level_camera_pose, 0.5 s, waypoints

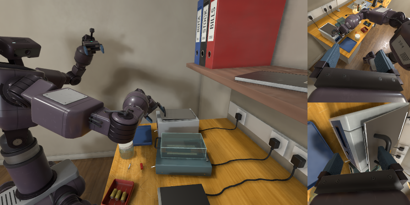R 1 403 801, 61 79 4, 79 -61 4, 93. L -398 12 1027, 47 42 -78, -87 4 -50, 94. Camera 1320, -2 37 93, 100 5 0
R500601450561579504579439504093 L400503507547542422413504450094

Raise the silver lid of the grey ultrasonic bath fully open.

R510582451562579505578438504053 L401503507547542422413504450094
